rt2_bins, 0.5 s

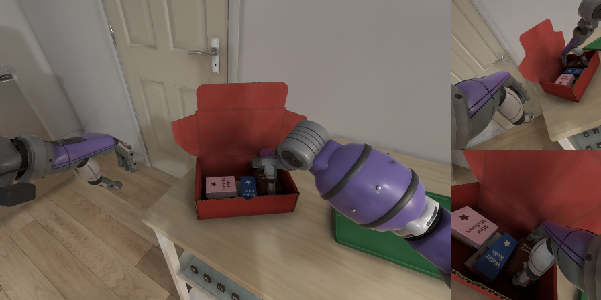R 607 -48 800, 0 0 -100, 97 23 0, 83, tips 15 0 125, 21 98 127, 4 96 126, -12 97 122. L 470 260 913, 28 -15 -95, -91 27 -31, 26, tips 15 -26 125, 21 -67 125, 4 -67 125, -12 -68 121. Base. Camera 205 12 1197, 80 11 -60, 13 -99 0

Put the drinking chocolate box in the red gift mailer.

0 126 128 151 128 128 128 4 128 114 127 128 131 127 128 138 128 128 136 128 128 128 128 128 128 128 185 128 128 128 128 128 128 128 128 128 128 128 128 128 128 128
